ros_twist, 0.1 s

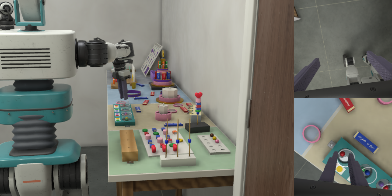R 646 -385 73, 7 -12 -99, -87 -49 0, 28. L 406 172 312, 0 0 -100, 0 -100 0, 128. Base. Camera -1308 -262 556, 96 -13 -24, -13 -99 0

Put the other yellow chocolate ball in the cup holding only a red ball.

right_twist: {linear: {x: -0.089, y: -0.052, z: 0.065}, angular: {x: 0.00, y: 0.00, z: -0.09}}
right_gripper: {position: 0.028}
left_twist: {linear: {x: 0.000, y: 0.000, z: 0.000}, angular: {x: 0.00, y: 0.00, z: 0.00}}
left_gripper: {position: 0.128}
cmd_vel: {linear: {x: 0.000, y: 0.000}, angular: {z: 0.00}}
